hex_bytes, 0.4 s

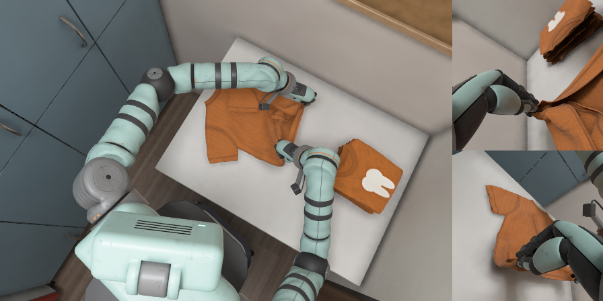R 167 1050 235, 6 100 1, -67 4 74, 0, tips 11 32 104, 18 40 105, 3 39 105. L 240 1050 403, 25 96 9, -95 22 23, 0, tips 13 -38 105, 19 -43 106, 4 -36 103. Base. Camera 1146, 0 97 23, 100 0 0

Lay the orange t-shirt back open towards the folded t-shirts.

7C76FE91189C7C77FCFFF8008008008008008008008008008886F39258998127B3FE3800800800800800800800800800800800800
